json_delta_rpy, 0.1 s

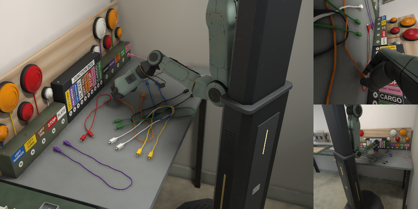R 492 141 34, 64 2 -77, -3 100 0, 0, tips 19 42 148, 21 71 150, 8 52 82, -13 49 72. Base. Camera -670 940 880, 63 -56 -54, -67 -74 -1

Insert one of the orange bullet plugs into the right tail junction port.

{"arm": {"position": {"x": -0.8, "y": 0.0, "z": 5.1}, "middle": {"middle_x": 0.0, "middle_y": -0.1, "middle_z": -2.4}, "ring": {"ring_x": 0.0, "ring_y": 0.3, "ring_z": -1.9}}}
